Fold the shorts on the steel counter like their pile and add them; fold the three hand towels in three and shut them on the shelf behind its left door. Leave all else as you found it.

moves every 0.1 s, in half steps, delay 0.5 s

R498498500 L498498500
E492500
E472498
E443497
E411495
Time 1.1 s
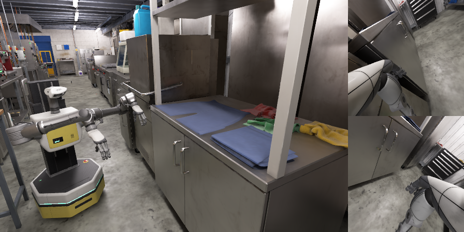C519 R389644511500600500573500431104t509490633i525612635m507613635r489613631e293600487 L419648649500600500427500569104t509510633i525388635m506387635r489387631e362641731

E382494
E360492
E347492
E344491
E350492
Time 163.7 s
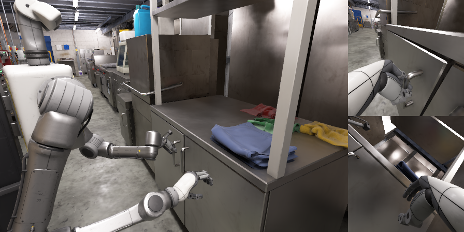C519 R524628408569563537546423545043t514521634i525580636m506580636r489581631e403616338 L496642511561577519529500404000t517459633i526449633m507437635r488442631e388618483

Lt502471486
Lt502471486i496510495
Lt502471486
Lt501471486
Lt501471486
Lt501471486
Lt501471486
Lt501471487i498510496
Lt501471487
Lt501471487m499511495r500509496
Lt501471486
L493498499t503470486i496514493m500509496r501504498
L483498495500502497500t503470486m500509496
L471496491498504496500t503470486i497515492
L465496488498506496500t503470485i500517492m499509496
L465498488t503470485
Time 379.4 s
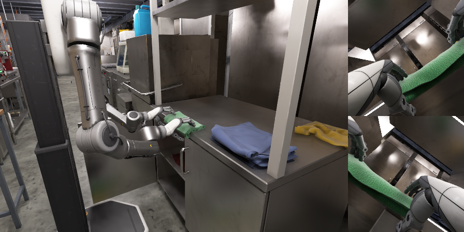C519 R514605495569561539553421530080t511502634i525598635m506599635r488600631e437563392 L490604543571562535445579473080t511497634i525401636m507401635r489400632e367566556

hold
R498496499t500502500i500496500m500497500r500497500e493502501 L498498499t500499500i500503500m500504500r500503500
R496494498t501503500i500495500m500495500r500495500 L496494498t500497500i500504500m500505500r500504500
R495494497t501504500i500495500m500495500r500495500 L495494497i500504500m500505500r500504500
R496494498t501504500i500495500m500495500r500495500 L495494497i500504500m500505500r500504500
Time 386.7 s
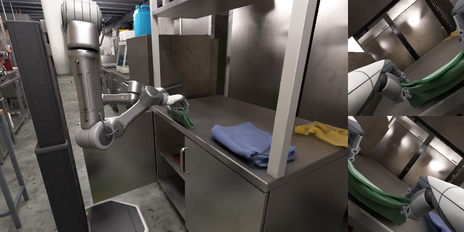C519 R510581505544586525574449543004t516535635i525555636m504557636r489552631e428568406 L486581553546586524424552461004t516465635i526446636m509444637r489448632e361565558

Rt505539482 Lt506459481 B448474553
Rt505539482 Lt506459481 B453477549
Rt505539482 Lt505459481 B461481541
Rt505539482i494477489 Lt505459481 B472487529
Rt505539482 Lt505459481 B485493515
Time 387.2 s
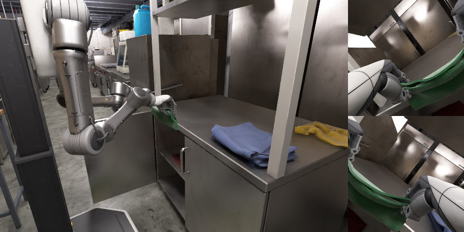C519 R490580504541586531568449553004t516535635i525555636m504557636r489552631e424568396 L459580548542585530430552451004t516465635i526446636m510444637r489448632e338564538

Rt505539483 Lt505459481
Rt505539482 Lt505459481
Rt505539482 Lt505459481
Rt505539482m501487493 Lt505459481
Rt505539482 Lt505459481
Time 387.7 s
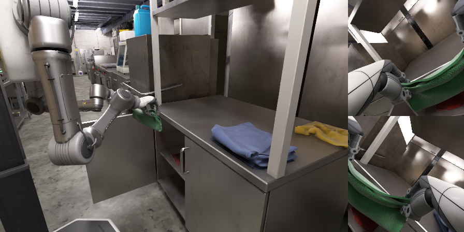C519 R470580500535586537559449562004t516536635i525555636m504557636r489552631e421568383 L433580539537585536438552441004t516465635i526447635m510443637r489447632e313564510

Rt505539482 Lt505459481
Rt505539482 Lt505459481
Rt505539482 L500500500t505459481
Rt505539482 Lt505459481
Rt505539482 Lt505459481
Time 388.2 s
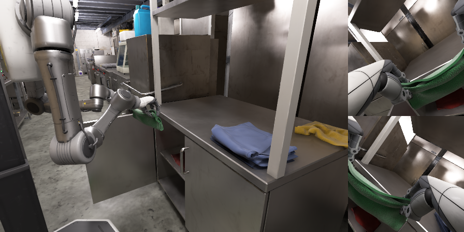C519 R470581501535586537559449562004t516535635i525555636m504557636r489552631e421568383 L433581540537586536438552441004t516465635i526447635m510443637r489447632e312564508

Rt505539482 Lt505459481
Rt505539482 Lt505459481
Rt505539482 Lt505459481
Rt505539482 Lt505459481
Rt505539482e503510503 Lt505459481e503510503
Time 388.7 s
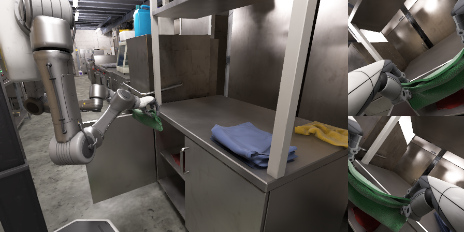C519 R470581501535586537559449562004t516535635i525555636m504557636r489552631e421568383 L433581540537586536438552441004t516465635i526447635m510443637r489447632e312564508

R499496499t505539482e507516504 L499496499t505459481e504516504
Rt505539482e509522505 Lt505459481e506520505
Rt505539482e509524505 Lt505459481e507522507
Rt505539482e510528507 Lt505459481e507528507
Rt505539482e513532510 Lt505459481e510532507
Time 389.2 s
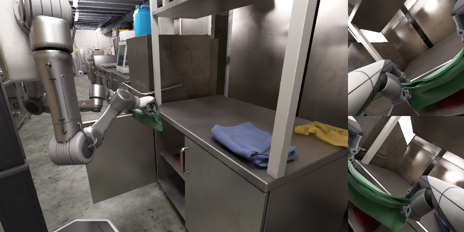C519 R470581501535586537559449562004t516535635i525555636m504557636r489552631e421568383 L433581540537586536438552441004t516465635i526447635m510443637r489447632e312564508

Rt505539482e514536511 Lt505459481e512536508
Rt505539482e513538512 Lt505459481e514538511
Rt505539482e515540514 Lt505459481e516540509
Rt505539482e515542517 Lt505459481e517542511
Rt505539482e515542519 Lt505459481e520542511
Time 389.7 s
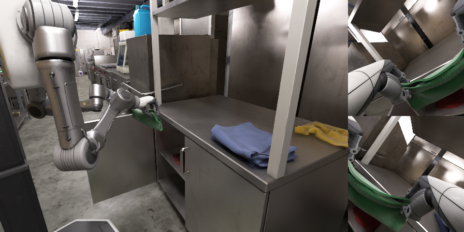C519 R470580501535586537559449562004t516535635i525555636m504557636r489552631e422574384 L433581540537586536438552441004t516465635i526447635m510443637r489447632e313570510

Rt505539482e515542519 Lt505459481e520542511
Rt505539482e515542522 Lt505459481e523542511
Rt505539482e516542524 Lt505459481e524542512
Rt505539482e516542524 Lt505459481e526542511
Rt505539482e516540526 Lt505459481e527540512
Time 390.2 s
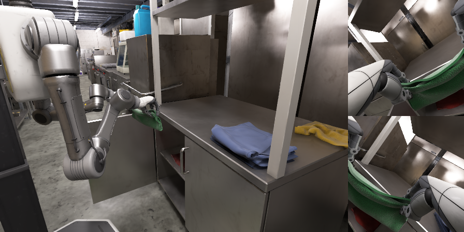C519 R470580501535586537559449562004t516535635i525555636m504557636r489552631e425584387 L433580540537586536438552441004t516465635i526447635m510443637r489447632e316580512

Rt505539482e515540528 Lt505459481e527540512
Rt505539482e516538529 Lt505459481e530538512
Rt505539482e516538529 Lt505459481e530538512
R499498499t505539482e515532528 Lt505459481e529532511
Rt505539482e511526524 Lt505459481e524526509
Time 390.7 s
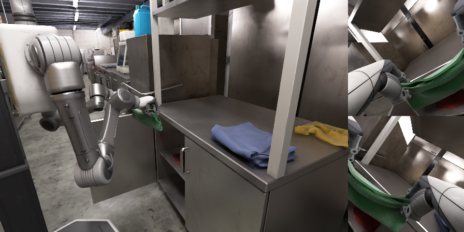C519 R470580501535586537559449562004t516535635i525555636m504557636r489552631e429596392 L433580540537586536438552441004t516465635i526447635m510443637r489447632e322592515

Rt505539482e509520520 Lt505459481e520520508
R500500497t505539482e509516514 L499500499t505459481e514516505
Rt505539482e507512510 Lt505459481e511512503
R499500499t505539482 Lt505459481
Rt505539482 Lt505459481
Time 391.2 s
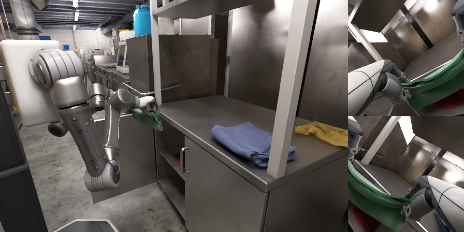C519 R470580501535586537559449562004t516535635i525555636m504557636r489552631e432606400 L433580540537586536438552441004t516465635i526447635m510443637r489447632e329602518

Rt505539482 Lt505459481
Rt505539482 Lt505459481
Rt505539482 Lt505459481
Rt505539482 Lt505459481
Rt505539482 Lt505459481
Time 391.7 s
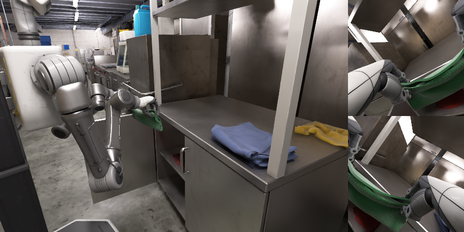C519 R470580501535586537559449562004t516535635i525555636m504557636r489552631e434610403 L433580540537586536438552441004t516465635i526447635m510443637r489447632e332605519

R499502499t505539482e503506503 L499502499t505459481e501506501
R499508499t505539482e503512503 L499510499t505459481e501512501
R499516499t505539482e503518503 L499516499t505459481e501518501
R499522499t505539482e503524500 L500522497t505459481e503524500
R499528499t505539482e503530500 L500528497t505459481e503530500
R500534497t505539482e501536501 L499534499t505459481e501536501
R500540497t505539482e501540499 L499540499t505459481e500540500
R499546499t505539482e500542494 L499546499t505459481e497542497
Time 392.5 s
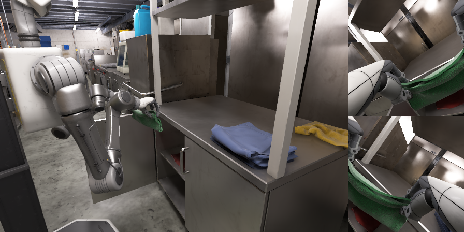C519 R470582501535586537559449562004t516535635i525555636m504557636r489552631e434611403 L433582540537586536438552441004t516465635i526447635m510443637r489447632e332607519

R499548499t505539482e498542493 L499548499t505459481e494542497
R499546499t505539482e498542496 L499544499t505459481e496542499
R499540499t505539482e503540500 L499540499t505459481e501540499
R499540499t505539482e503540500 L499540499t505459481e501540499
R499540499t505539482e501540499 L499540499t505459481e500542500
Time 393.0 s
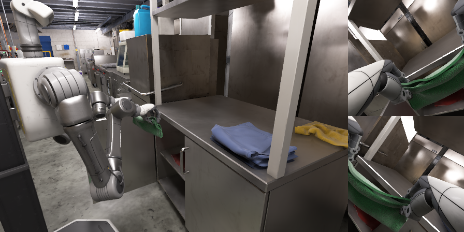C519 R470592501535586537559449562004t516535635i525555636m504557636r489552631e434619403 L433592540537586536438552441004t516465635i526447635m510443637r489447632e332615519

R499538499t505539482e503540503 L499536499t505459481e501540501
R499538499t505539482e501540501 L499538499t505459481e501540501
R499536499t505539482e503540503 L499538499t505459481e503540500
R500538497t505539482e501540501 L499540499t505459481e501540499
R500538497t505539482e501540501 L499538499t505459481e503540500
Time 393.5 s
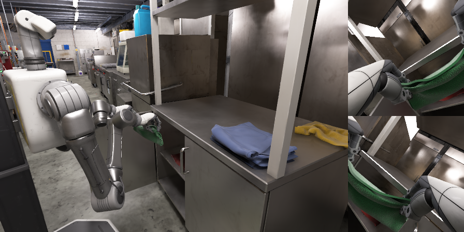C519 R470604501535586537559449562004t516535635i525555636m504557636r489552631e433631402 L433604540537586536438552441004t516465635i526447635m510443637r489447632e331626519

R499538499t505539482e503540503 L499536499t505459481e504540501
R499540499t505539482e503540500 L500538500t505459481e501540501
R499540499t505539482e501540499 L500540500t505459481e500540500
R499538499t505539482e501540501 L499540499t505459481e500540500
R499538499t505539482e503540503 L500538497t505459481e503540500
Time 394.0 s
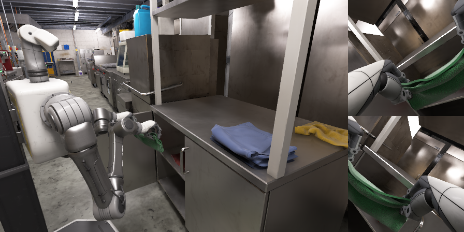C519 R470615501535586537559449562004t516535635i525555636m504557636r489552631e433641402 L433615540537586536438552441004t516465635i526447635m510443637r489447632e331637519

R500538500t505539482e503540503 L499538499t505459481e503542500
R500538500t505539482e503540503 L499538499t505459481e503542500
R499538499t505539482e501540501 L499536499t505459481e503540500
R499538499t505539482e503540500 L499536499t505459481e503540500
R499540499t505539482e501540499 L499540499t505459481e500540500
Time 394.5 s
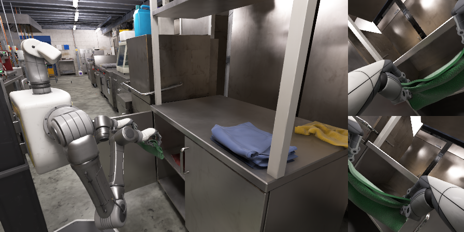C519 R470626501535586537559449562004t516535635i525555636m504557636r489552631e433652402 L433626540537586536438552441004t516465635i526447635m510443637r489447632e331648519

R500540497t505539482e501540499 L499542499t505459481e500540500
R500538497t505539482e501540501 L499540499t505459481e501542501
R499540499t505539482e501542501 L499540499t505459481e503542500
R499540499t505539482e503542503 L500538500t505459481e503542500
R499540499t505539482e503542500 L500540500t505459481e503542500
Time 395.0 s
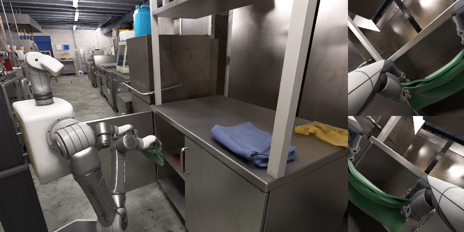C519 R470637501535586537559449562004t516535635i525555636m504557636r489552631e433663402 L433637540537586536438552441004t516465635i526447635m510443637r489447632e331659519

R500540500t505539482e503542500 L500540497t505459481e500542500
R500540500t505539482e501540501 L500540497t505459481e500542500
R499540499t505539482e501540501 L499538499t505459481e500542500
R499538499t505539482e501540501 L499538499t505459481e501540501
R499538499t505539482e501540499 L499540499t505459481e500540500
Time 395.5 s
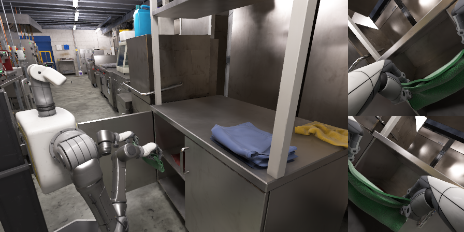C519 R470648501535586537559449562004t516535635i525555636m504557636r489552631e433675402 L433648540537586536438552441004t516465635i526447635m510443637r489447632e331671519

R499538499t505539482e501540501 L500538500t505459481e503540500
R499540499t505539482e503540500 L500538500t505459481e503542500
R501540499t505539482e503542500 L499538499t505459481e501542499
R501538499t505539482e501540501 L499538499t505459481e501542501
R499538499t505539482e501540501 L499538499t505459481e501540501
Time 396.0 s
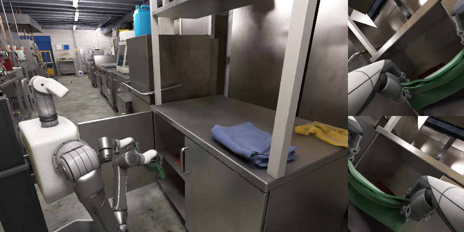C519 R470659501535586537559449562004t516535635i525555636m504557636r489552631e433686402 L433659540537586536438552441004t516465635i526447635m510443637r489447632e331682519

R499536499t505539482e503540503 L500538500t505459481e503540500
R499532499t505539482e504540507 L500532500t505459481e506540503
R499526499t505539482e506538511 L499524499t505459481e510538504
R500518500t505539482e504526507 L499518499t505459481e509528503
R500512500t505539482e503514503 L500512500t505459481e503516500
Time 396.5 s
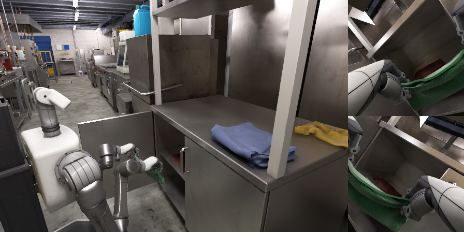C519 R470670501535586537559449562004t516535635i525555636m504557636r489552631e433697402 L433670540537586536438552441004t516465635i526447635m510443637r489447632e331693519

Rt505539482e501506499 Lt505459481e500506500
Rt505539482 L499502499t505459481
Rt505539482 Lt505459481
Rt505539482 Lt505459481
Rt505539482 Lt505459481
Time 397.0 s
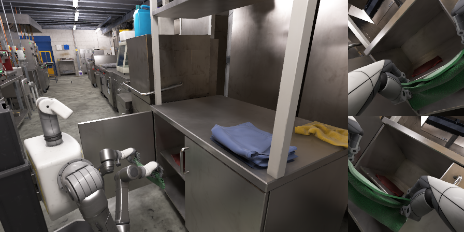C519 R470678501535586537559449562004t516535635i525555636m504557636r489552631e434707403 L433678540537586536438552441004t516465635i526447635m510443637r489447632e333703520

Rt505539482 Lt505459481
Rt505539482 Lt505459481
R515496514t505539482e536492506 L516496515t505459481
R538492533t505539482e570482519 L539492534t505459481
R551492545500500500500t505539482e566478532 L552490547500502500500t505459481
R554490548501502499500t505539482e548482537 L554490551t505459481
R552488547t505539482e538482539 L552488549t505459481
R552488547t505539482e536480540 L555488549t505459481
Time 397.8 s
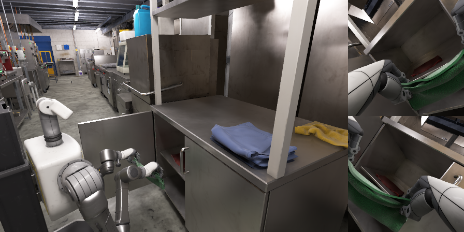C519 R470678501535586537559449562004t516535635i525555636m504557636r489552631e434707403 L434678540537586536438552441004t516465635i526447635m510443637r489447632e332703520

R551488548501500499500t505539482e535480539 L554488551500502497500t505459481
R552488549t505539482e534478537 L554488551t505459481
R554488548501502499500t505539482e532478536 L552488549t505459481
R554488548t505539482e532476536 L555486549503500497500t505459481
R552488547t505539482e529476536 L555488549503502497500t505459481
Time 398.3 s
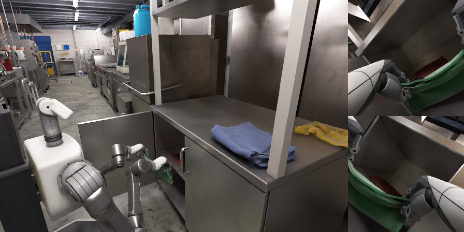C519 R484676514536586537560449562004t516535635i525555636m504557636r489552631e448703412 L448676553537586536437551442004t516465635i526447635m510443637r489447632e343699528

R552488547501500499500t505539482e528474535 L552488549t505459481
R551490545503502497500t505539482e525474535 L552490549501502499500t505459481
R549494544503504497500t505539482e521476533 L554492548501504499500t505459481
R546498541503506497500t505539482e532472525 L555496549503506497500t505459481
R544498538504508496500t505539482e540468519 L557498548503508494500t505459481
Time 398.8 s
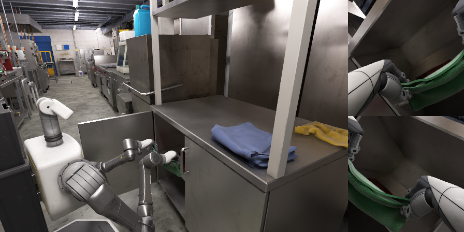C519 R499674527537586537560448561004t516535635i525555636m504557636r489552631e457697422 L463674567539585535437552443004t516465635i526447635m510443637r489447632e353693536

R545500537504508496500t505539482e528472523 L558500546503510494500t505459481
R542502537504508496500t505539482e512478531 L555502547504510496500t505459481
R542502537503510497500t505539482 L555502547503510497500t505459481
R542502537503510497500t505539482e512474534 L555502547501510496500t505459481
R541502536504508496500t505539482e526464525 L556500545503510494500t505459481
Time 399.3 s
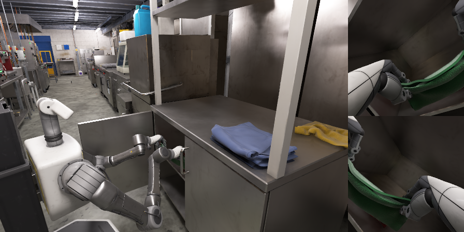C519 R512673539539585536562447558004t516535635i525555636m504557636r489552631e465689431 L478672580541584535435554446004t516465635i526446636m510443637r489447632e363685543

R542502534503508494500t505539482e523464528 L558500546503510494500t505459481
R543502536504510496500t505539482e510468537 L558500546504510496500t505459481
R542502537504510496500t505539482e503470541 L555502547504510496500t505459481
R541508536503508497500t505539482e512464536 L555506544504508496500t505459481
R543514533503506497500t505539482e519460532 L556514539503508497500t505459481
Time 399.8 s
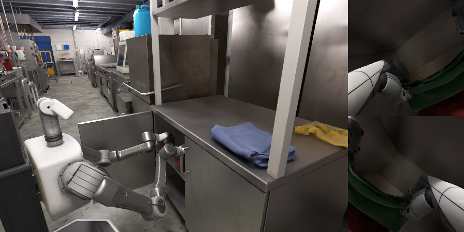C519 R524674549545583534565444551004t516535635i526555636m504557636r489552631e470682439 L494674593546583532432556452003t516464635i526446636m510443637r489448632e371676548

R549522530501506499500t505539482e512462534 L556522537501508499500t505459481
R547530528501506499500t505539482e500466538 L555528532501506499500t505459481
R530524518t505539482 L536522520t505459481
R511508505t505539482 L513506507t505459481
Rt505539482 Lt505459481
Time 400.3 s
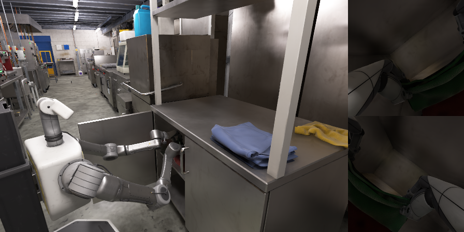C519 R537675559550580532567441544004t516536635i526555636m504557636r489552631e474673448 L510675606551581530430559459003t516464635i526446636m509444637r489448632e384665551

Rt505539482 L497496497t505459481
Rt505539482 Lt505459481
Rt505539482 Lt505459481
R499498499501502501500t505539482 Lt505459481
Rt505539482 L497498497501502499500t505459481
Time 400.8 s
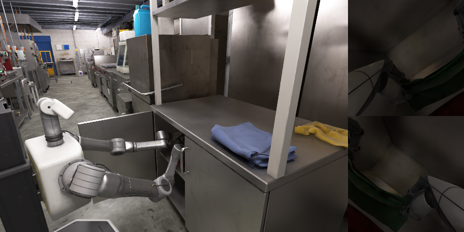C519 R545681564552580531568440542004t516536635i526555636m504557636r489552631e475666454 L520681612553580528430560462003t516464635i526446636m509444637r489448632e399653546

Rt505539482 Lt505459481
R497498497t505539482 L496500499t505459481
R491506495501500499500t505539482 L490506493t505459481
R483516492t505539482 L481516488501502499500t505459481
R477522489501502499500t505539482 L477522486503502497500t505459481
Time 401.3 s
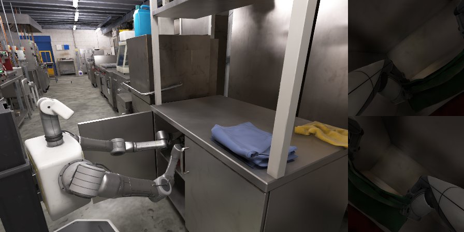C519 R545681564551580531569440541004t516536635i526555636m504557636r489552631e475666454 L520681612553580529430560462003t516464635i526446636m509444637r489448632e399653546

R477520489503502497500t505539482 L474522487t505459481
R476520488t505539482 L476520485t505459481
R474518487501500499500t505539482 L474520487501500499500t505459481
R474520487t505539482 L474520487t505459481
R476518488501500499500t505539482 L476520485500502497500t505459481
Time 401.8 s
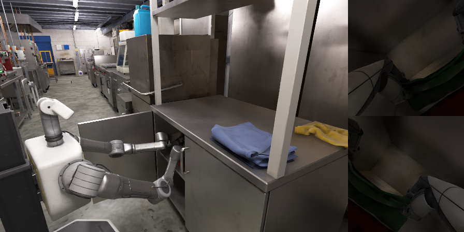C519 R543684563552580531568439541004t516536635i526555636m504557636r489552631e475668453 L518683611554579529430561463003t516464635i526446636m509444637r489448632e397657546

R476520488t505539482 L476520485501502496500t505459481
R477520486503500497500t505539482 L474520487t505459481
R477522486t505539482 L477520486503500497500t505459481
R476520488503502497500t505539482 L478522488t505459481
R476522488501502496500t505539482 L477522486503502497500t505460481
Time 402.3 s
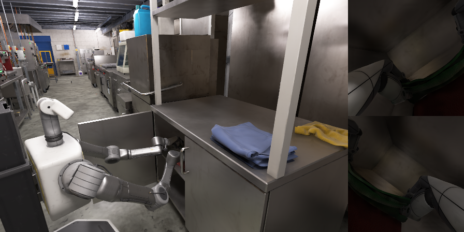C519 R536689560553578532567438540004t516536635i526555636m504557636r489552631e472674449 L511689608555578530431562464003t516464635i526446636m509444637r489448632e389667545

R478520488t505539482 L477520489t505460481
R487512493501500499500t505539482 L486512495501500499500t505460481
Rt505539482 Lt505460481
Rt505539482 Lt505460481
Rt505539482 L499498499t505460481
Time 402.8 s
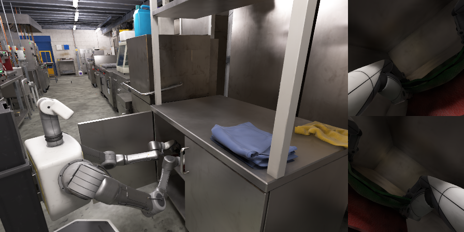C519 R530695557555576533566435538004t516536635i526555636m504557636r489552631e468680445 L505696604557576531433565464003t516464635i526446636m509443637r489448632e382676541

Rt505539482 Lt505460481
Rt505539482 Lt505460481
R500496497t505539482 L499496499t505460481
Rt505539482 L499494499t505460481
Rt505539482 Lt505460481
Rt505539482 Lt505460481
Rt505539482 Lt505460481
Rt505539482 Lt505460481
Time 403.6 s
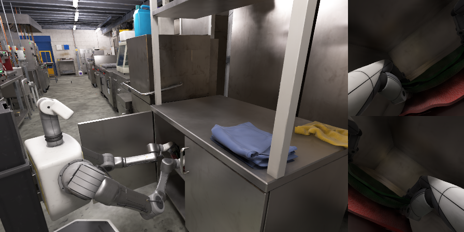C519 R528698556556575534565434538004t516536635i526555636m504557636r489552631e467682443 L503698603558575531433566465003t516464635i526446636m509443637r489448632e380679539

R499496499500500500500t504534485i495481491m501490494r500502501 Lt504465485i494518492m497511494r500498500
Rt501515494i499501499m502504498r500509501 L497494497t501484494i498498500m497497498r500492500
R497494497t498492499i500520500m502515499r500526501 L496492496500500500500t498508499i499480500m498484499r500471502
R496492496t497482499i500523499m501519499r500531501 Lt497519500i499475500m499478499r500472499
R497492497t497479500i499519498m501517499r500519499e507496498 L496494499t497522499i499478498m498482498r500480499
R497494497499500501500t498488500i500512499m500513500r500507498e506494500 L497492497t498512499m499488499r500494498
R496492499t499497500i500505500m500506500r500501499 L497492497499500501500t500503499i500496499m499495499
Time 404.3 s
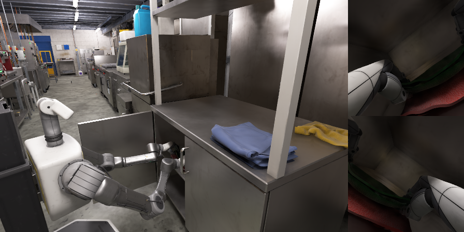C519 R528697556556576534565434539005t516536635i524556636m505558636r489553632e467682443 L503698603558575531433566465004t516464635i527445636m509443637r489446632e379679540

R496492499i500501500 L497492497t500499500m500499500
R497494497 L496492499
R497494497t500501500 L496494496
R496494496 L496492496
R494492497500498500500 L497492497
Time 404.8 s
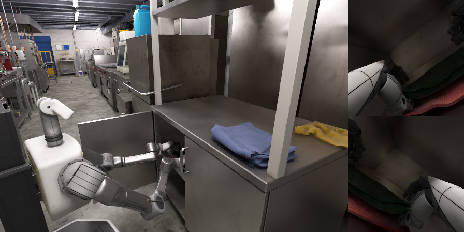C519 R527696555556576533565435539050t513517634i525583635m506583635r489583631e468682442 L502696603558576531433565465050t513483634i525417635m506417635r489417631e378679540

R496492499 L497492497499500501500
R497494497499500501500 L497492497
hold
R499496499 L499496499
hold
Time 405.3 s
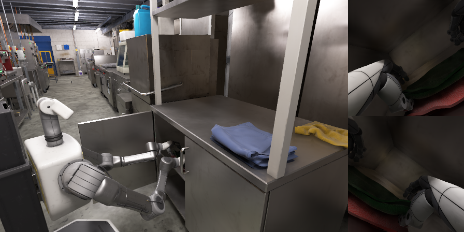C519 R526695555556576533565435539049t513518634i525583635m506583635r489584631e467682442 L501695602557576531433565464049t513482634i525416635m506417635r489417631e377679541

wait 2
R486496489500498500500 L483496489500498500500
R471496481 L467494480
R464496477500498500500 L458494477500498500500
R465496478500496500500 L460496476499496501500e459520500
R465496478 L461498477e460520498
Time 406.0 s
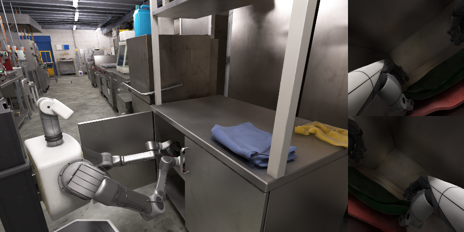C519 R526694555555577533566436540049t513518634i525583635m506583635r489584631e468682442 L501694602557577530432564464049t513482634i525416635m506417635r489417631e376679542

R465496478499498501500 L463496476499498501500e464520494
R467496480499496501500 L461496477499496501500e466520492
R470494480499496501500 L463494476
R475490477499494501500 L467492471500494503500
R482486475499492501500e509504473 L471488467499492504500
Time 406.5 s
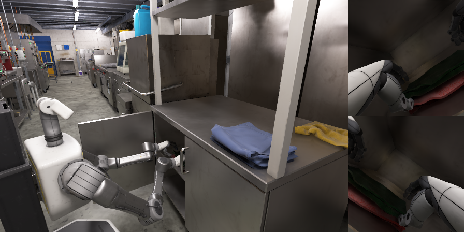C519 R519694551554577534565436541049t513518634i525583635m506583635r489584631e465686437 L493693598556577531433564462049t513482634i525416635m506417635r489417631e367684542

R485488475497492503500 L474484464497492503500
R487486476497492503500 L474486464497492503500
R487486476497490503500 L475486465499490504500
R488486475497490503500 L475486465499490504500
R488484475499492504500 L475484465497490503500
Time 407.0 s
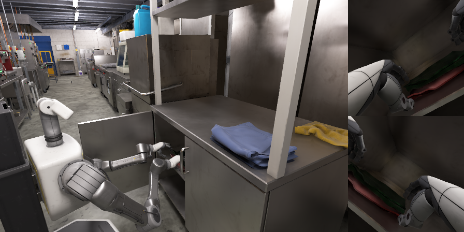C519 R511692545552578536564437544049t513518634i525583635m506583635r489584631e463691431 L482693591554578533434563459049t513482634i525416635m506417635r489417631e358690539

R487484476499492504500 L472484465497492503500
R485486475497492503500 L472484465499492504500
R487486476497492503500 L475486468499492504500
R493490485499494501500 L485492481499494501500
L496496493
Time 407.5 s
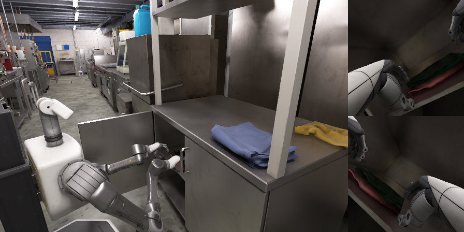C519 R507689539547580538561440551049t513518634i525583635m506583635r489584631e466692423 L475689582548580535436560452049t513482634i525416635m506417635r489417631e355694533

hold
hold
R477496478499500501500e501502484 L471496481500500503500e479504499
R455496457496498504500 L442496462497498506500e459512488
R446494446496498504500 L431494454496496504500e454518479
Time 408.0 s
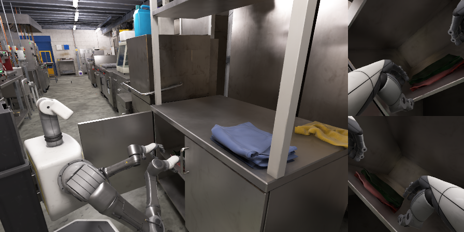C519 R504686533542582540559442556049t513518634i525583635m506583635r489584631e468692417 L468686574544582537438558447049t513482634i525416635m506417635r489417631e353698527

R446496446496498504500 L434496454496496504500
R448498448493498504500 L432498455495498506500
R448496448493496504500 L432498455496498507500
R448496448495496506500 L432496455496498507500
R448498448495498506500e484510471 L432496455495498506500e458510477
